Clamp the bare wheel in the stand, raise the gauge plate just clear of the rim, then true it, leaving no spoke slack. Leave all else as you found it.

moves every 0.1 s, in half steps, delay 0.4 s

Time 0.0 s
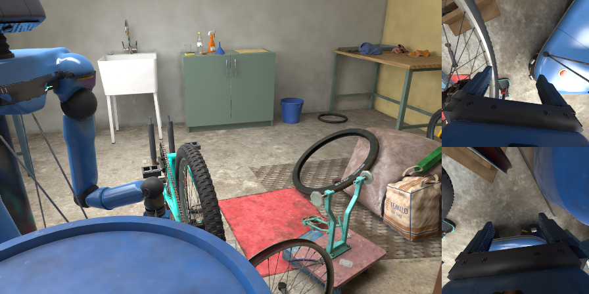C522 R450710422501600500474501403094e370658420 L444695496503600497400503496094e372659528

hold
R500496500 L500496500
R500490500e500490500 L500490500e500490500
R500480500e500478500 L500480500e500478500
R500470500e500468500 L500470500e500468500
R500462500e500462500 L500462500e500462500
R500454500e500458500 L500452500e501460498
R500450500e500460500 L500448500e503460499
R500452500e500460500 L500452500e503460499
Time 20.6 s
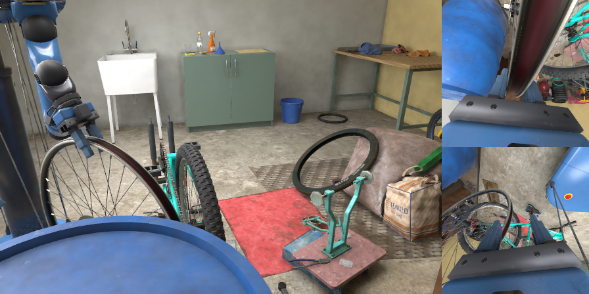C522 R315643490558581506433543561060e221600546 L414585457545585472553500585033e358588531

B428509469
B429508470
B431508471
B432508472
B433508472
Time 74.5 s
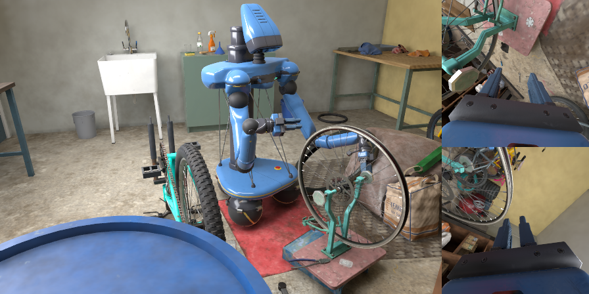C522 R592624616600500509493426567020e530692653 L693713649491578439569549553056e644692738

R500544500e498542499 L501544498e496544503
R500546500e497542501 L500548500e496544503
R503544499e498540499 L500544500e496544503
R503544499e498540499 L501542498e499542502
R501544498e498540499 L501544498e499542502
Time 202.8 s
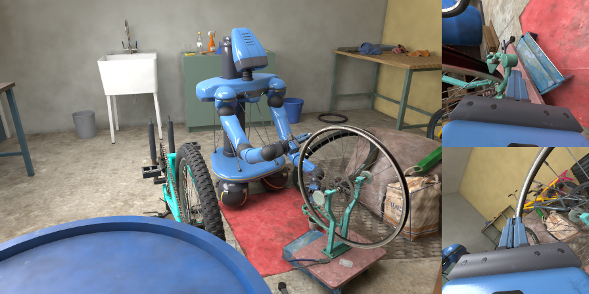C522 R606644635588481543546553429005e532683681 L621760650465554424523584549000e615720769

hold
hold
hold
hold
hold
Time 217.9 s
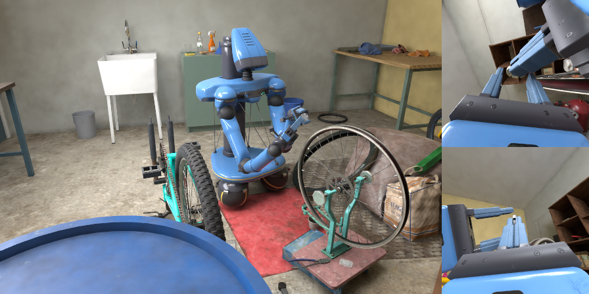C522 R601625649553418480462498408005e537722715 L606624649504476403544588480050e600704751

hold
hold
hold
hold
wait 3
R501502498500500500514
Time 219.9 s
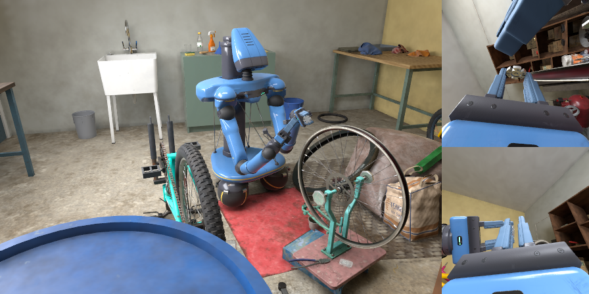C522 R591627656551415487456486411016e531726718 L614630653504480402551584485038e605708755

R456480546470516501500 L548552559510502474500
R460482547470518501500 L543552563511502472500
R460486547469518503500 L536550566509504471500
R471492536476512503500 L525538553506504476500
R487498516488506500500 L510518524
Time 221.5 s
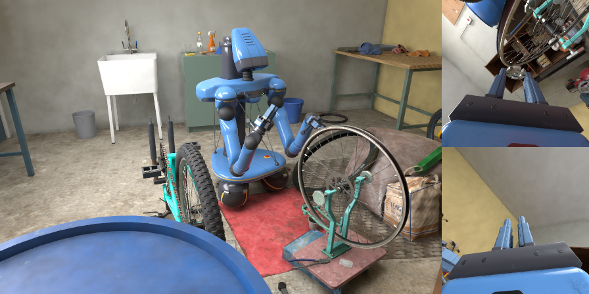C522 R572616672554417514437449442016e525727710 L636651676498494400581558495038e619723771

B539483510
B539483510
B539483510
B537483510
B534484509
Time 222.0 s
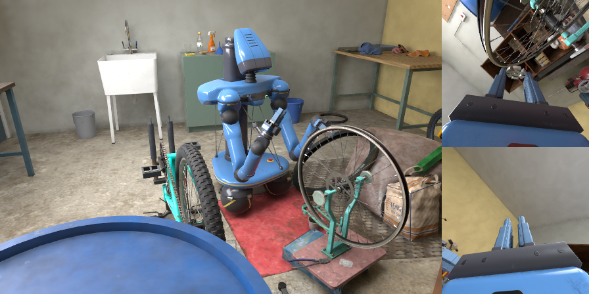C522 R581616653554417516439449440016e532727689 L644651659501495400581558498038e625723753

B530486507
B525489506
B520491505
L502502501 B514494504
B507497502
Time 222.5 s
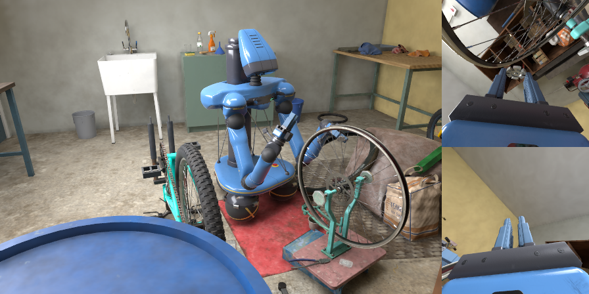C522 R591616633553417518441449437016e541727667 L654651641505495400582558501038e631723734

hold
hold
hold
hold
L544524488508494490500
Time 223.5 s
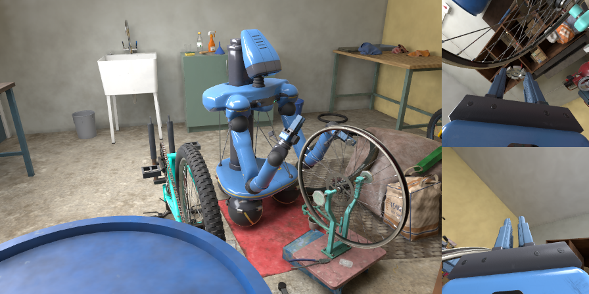C522 R595616625553417518442449437016e544727661 L665655633509498400584554507038e636722728

L573582479528494483500
L568590481529496484500
L556598481529500484500
L546602482531504485500
L534606484530506487500
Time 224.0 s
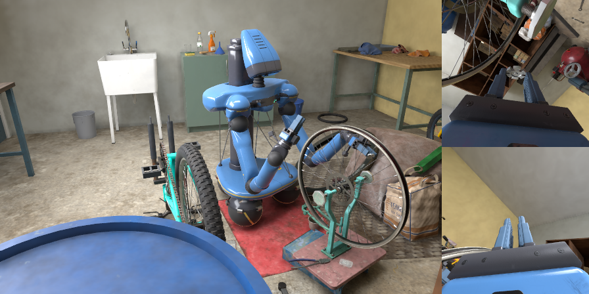C522 R595616625553417518442449437016e544727661 L689673626520518404590535525038e643719728

L522610485529508489500
L512612486531512490500
L501612489530514491500
L490612492529516493500
L481612494529518493500
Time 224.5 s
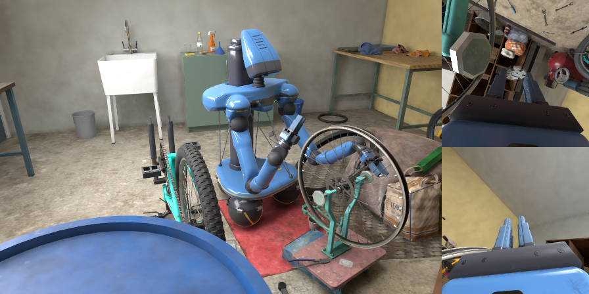C522 R595616625553417518442449437016e544727661 L702700622521541411595514529038e646716727

L472608496526518494500
L466608499525520496500
L460606503524522497500
L455602507524522497500
L450600511522522498500
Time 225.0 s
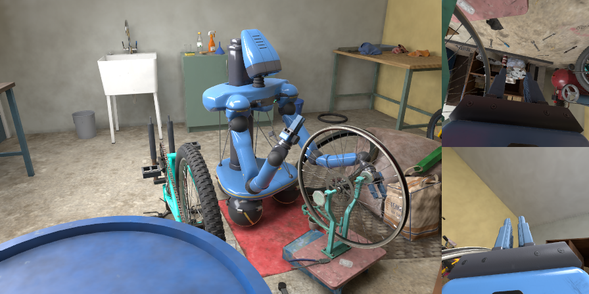C522 R595616625553417518442449437016e544727661 L699731619512563424599500516038e645715725

L445596513522522498500
L441594515523522499500
L439590519521524500500
L436588524520526502500
L438580525518524501500
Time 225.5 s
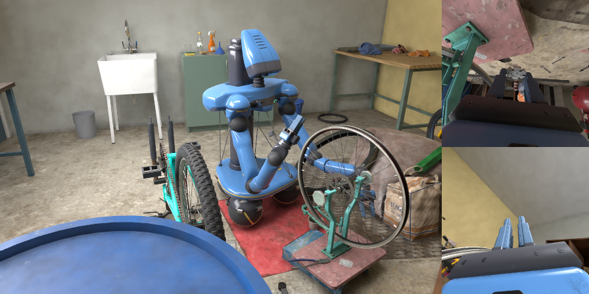C522 R595616625553417518442449437016e544727661 L687759621499579438600496494038e642715723

L462550515511514501500
L488518505
hold
hold
hold
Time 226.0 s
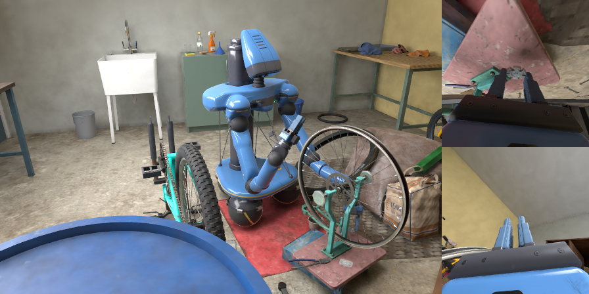C522 R595616625553417518442449437016e544727661 L670781627487588455596500472038e638716721

hold
hold
hold
L502504501
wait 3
L501522498501502498500
L501540498499504497500
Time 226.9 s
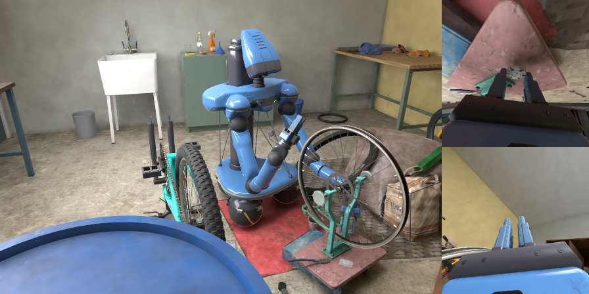C522 R595616625553417518442449437016e544727661 L670782627487588455596500471038e638716721

L501536498
L501524498
L501512498
L500508500500500500514
L500508500500500500512
hold
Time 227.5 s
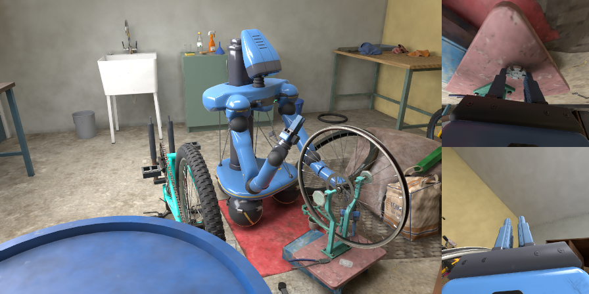C522 R595616625553417518442449437016e544727661 L670788627487588455595499470038e639714719

hold
hold
hold
hold
hold
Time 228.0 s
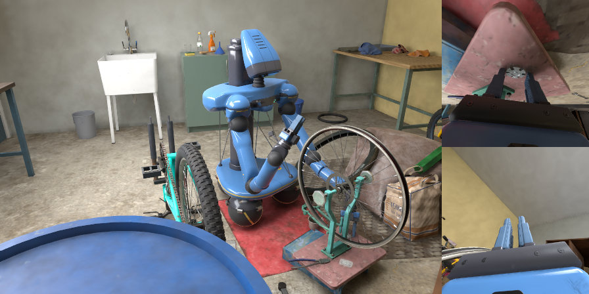C522 R595616625553417518442449437016e544727661 L670789627487588455595499470051e639714719

L498496499
L498482499
L501466498
L501460498
L500476500
L500494500
hold
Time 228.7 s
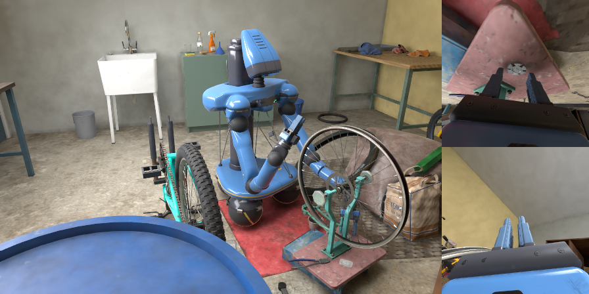C522 R595616625553417518442449437016e544727661 L670784627487588455595499470050e638716720

hold
L495472518498496515500
L487440541495492529500
L482426554494496536500
L474422559494500536500
L471422564494502531500
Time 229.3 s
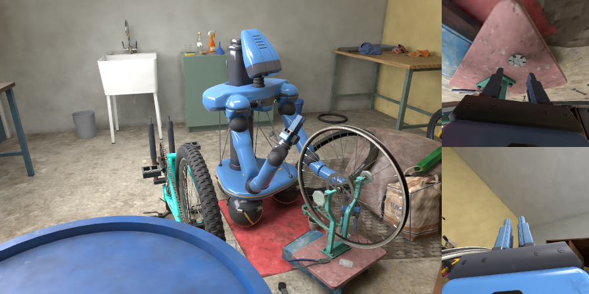C522 R595616625553417518442449437016e544727661 L669779627486588455595500470050e638718723

L468426569494506527500
L466430573496510523500
L467438571498512520500
L480464544
L494490515500504504500
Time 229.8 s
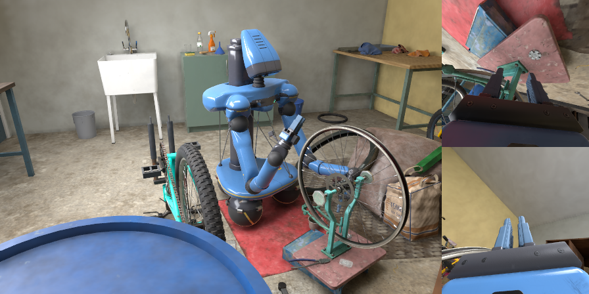C522 R595616625553417518442449437016e544727661 L663758643462577449592526471050e637727736

hold
hold
L486506522
L475510541
L482508529
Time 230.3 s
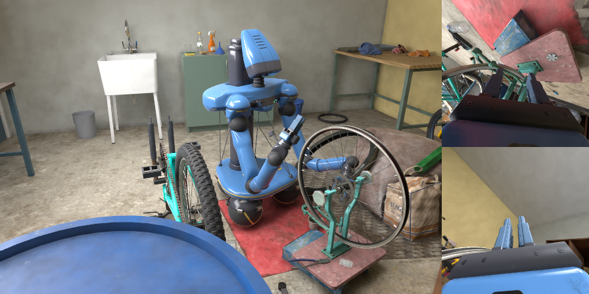C522 R595616625553417518442449437016e544727661 L657746655451572451587535465050e636729741

hold
hold
hold
hold
hold
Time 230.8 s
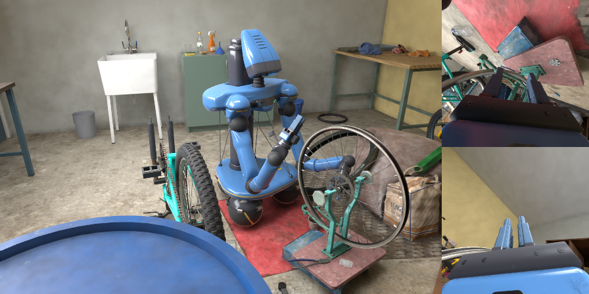C522 R595616625553417518442449437016e544727661 L653747661451572450587535465050e632732746

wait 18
L487514482501502507460
L475526463503506515460
L467532452504510518460
L466534447503512520460
L463534447503512520500
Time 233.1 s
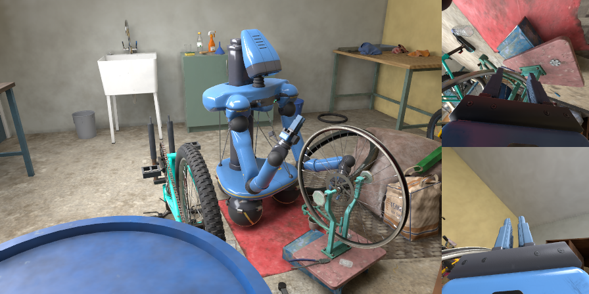C522 R595616625553417518442449437016e544727661 L652748659449571451586537465050e633732745

L465534448501510519500
L467532452502508517500
L471530458503508515500
L470528467
L470528479
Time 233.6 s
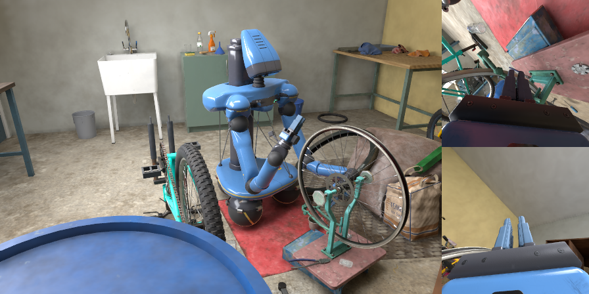C522 R595616625553417518442449437016e544727661 L643757645432561459573553457000e636725733

L474524485
L481516489
L490504494
L498496499
L503494499
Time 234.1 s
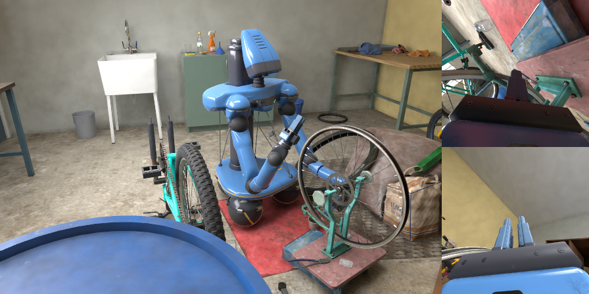C522 R595616625553417518442449437016e544727661 L634764637426556462567559455000e636721726

L503494499
L500498500
hold
hold
L500508500
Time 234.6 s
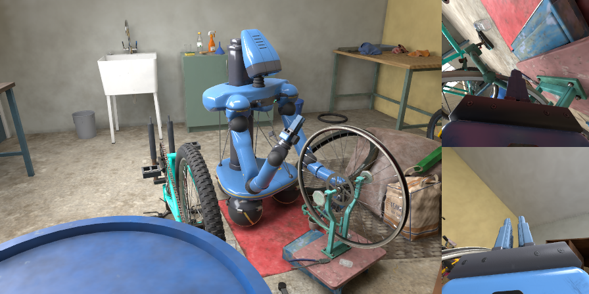C522 R595616625553417518442449437016e544727661 L633763636427556462568558455000e636721726

L505512503
L522498510
L537478520498502499500
L532472534488510498500
L517478544477518496500
L506482542472522493500
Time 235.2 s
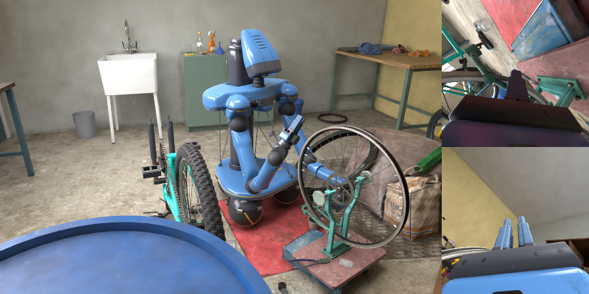C522 R595616625553417518442449437016e544727661 L634763637426556462568559455000e637721727

L501482539470524492500
L496484537469524494500
L493486533471524495500
L487486527471524495500
L485488523471524495500
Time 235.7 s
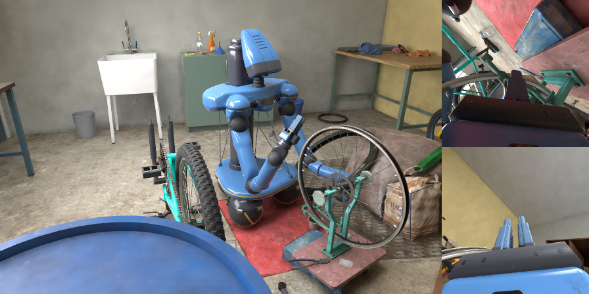C522 R595616625553417518442449437016e544727661 L640756647424553462563545437000e637725734

L479490521471522495500
L476492519472522493500
L472492514472524493500
L468494512471524495500
L464496507471524495500
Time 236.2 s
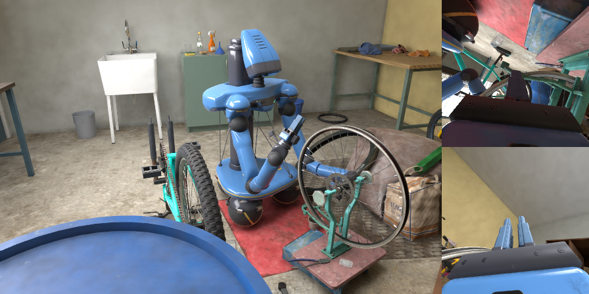C522 R595616625553417518442449437016e544727661 L636751656419547466548520414000e635728739

L461498504470522492500
L456500501470522492500
L452500496471524495500
L448500491471524495500
L445504488473520494500
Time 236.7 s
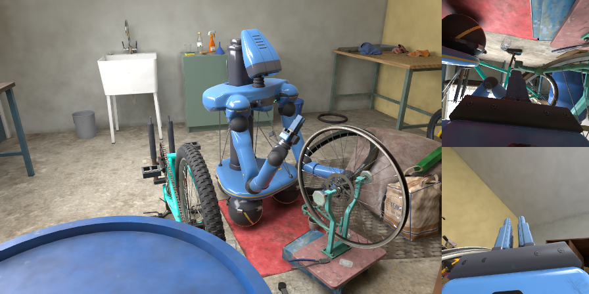C522 R595616625553417518442449437016e544727661 L627749659415544471527491404000e631730740

L455510486483512497500
L469514485
L483512489
L492508493
L497506498
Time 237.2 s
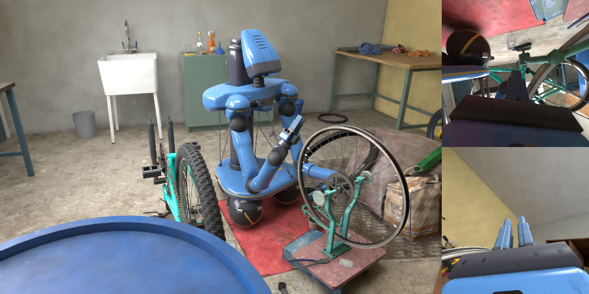C522 R595616625553417518442449437016e544727661 L613749657412543478506464407000e626731739

L498504499
hold
hold
L502500497
L503498495
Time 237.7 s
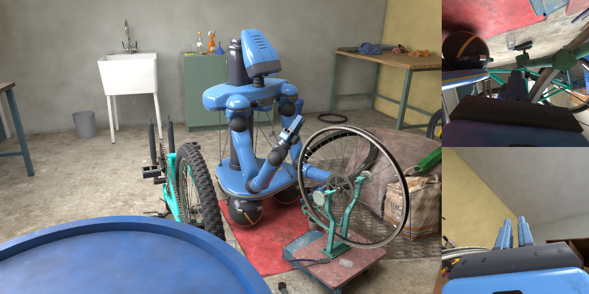C522 R595616625553417518442449437016e544727661 L609751655412542478506463407000e625731739

L505498496
L504500497
L502502497
hold
hold
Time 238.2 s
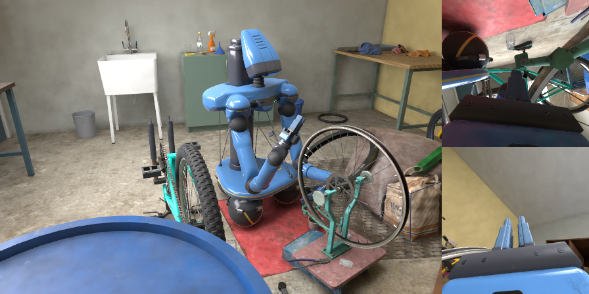C522 R595616625553417518442449437016e544727661 L610750654412542478506463407000e625731738

hold
L501502498
L502500497
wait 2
L501500498
hold
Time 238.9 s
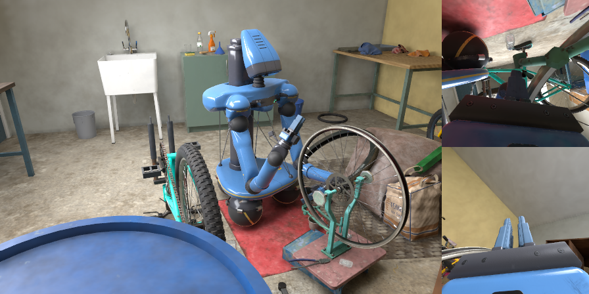C522 R595616625553417518442449437016e544727661 L610749654412542478506463407000e626730737

hold
hold
L501500498
L504500497
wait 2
L500506500
L499510502
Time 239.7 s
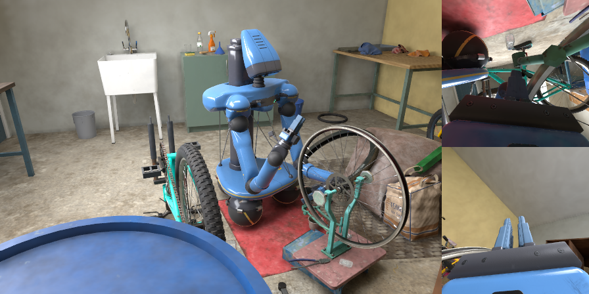C522 R595616625553417518442449437016e544727661 L610749653412542478506463407000e626730737

L497514501
L498514499
hold
hold
L500504500
hold
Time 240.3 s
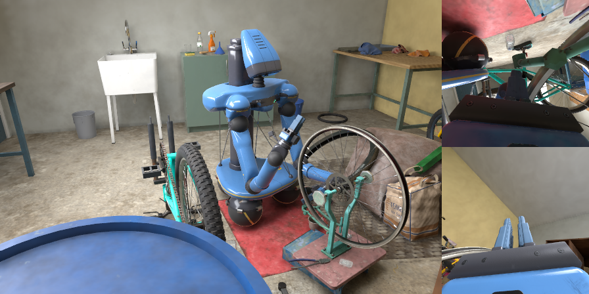C522 R595616625553417518442449437016e544727661 L610750653412542478506463407000e626730737

hold
L510498503
L522492510
L545482518
L564478524503498499500
L559488517510488499500
L544500506519478499500
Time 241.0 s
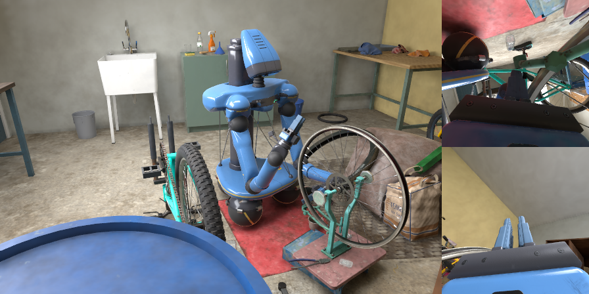C522 R595616625553417518442449437016e544727661 L612750655412542478506463407000e626730738

L537508503523474499500
L536508502524474497500
L536508502524472497500
L536508502522472498540
L535508503522474498540
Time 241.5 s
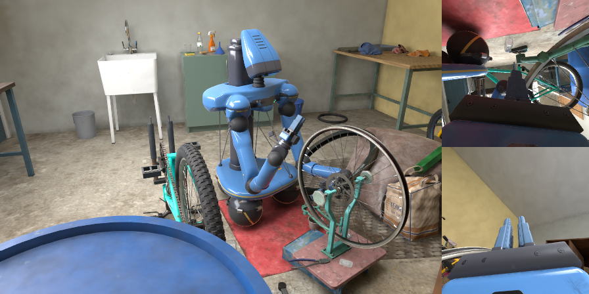C522 R595616625553417518442449437016e544727661 L626747659416546471519474405000e631731741

L532508504522474498540
L530508503522474498540
L530508503522474498532
L530508503522474498500
L528508504522474498500
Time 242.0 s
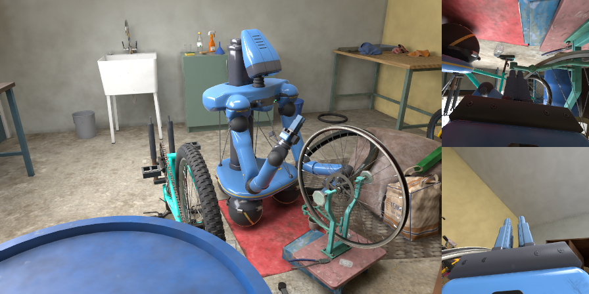C522 R595616625553417518442449437016e544727661 L636748660426555461543494410018e631732744

L528506504522476498500
L525506505520478497500
L523508504519478499500
L523508504519476499500
L523506504520476497500
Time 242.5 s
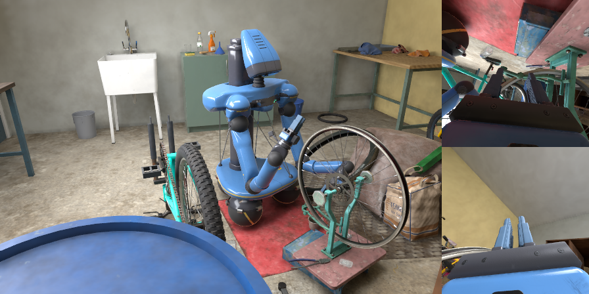C522 R595616625553417518442449437016e544727661 L644750661437564456564511424050e631732745

L522506505520478497500
L522508505519478499500
L522508505519476499500
L520506504520476497500
L520506504519478499500
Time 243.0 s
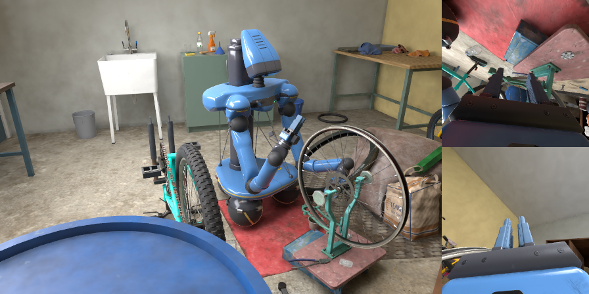C522 R595616625553417518442449437016e544727661 L650751663448574457579523444050e631732746

L512506502512488500500
L503504502504496500500
hold
hold
hold
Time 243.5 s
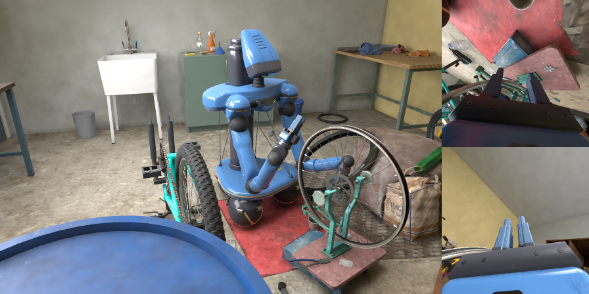C522 R595616625553417518442449437016e544727661 L655752664457581460589529464050e632732745

hold
hold
hold
hold
hold
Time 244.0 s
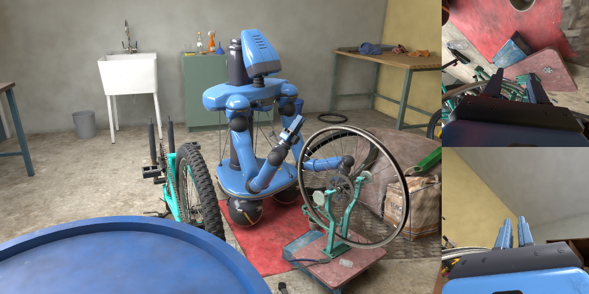C522 R595616625553417518442449437016e544727661 L655752664457581460589530465050e632732745

hold
hold
hold
hold
hold
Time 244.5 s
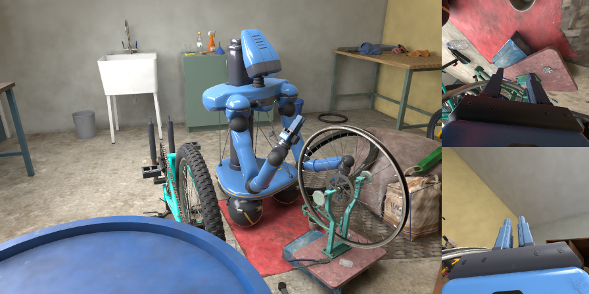C522 R595616625553417518442449437016e544727661 L655752664457581460589530465050e632732745

done
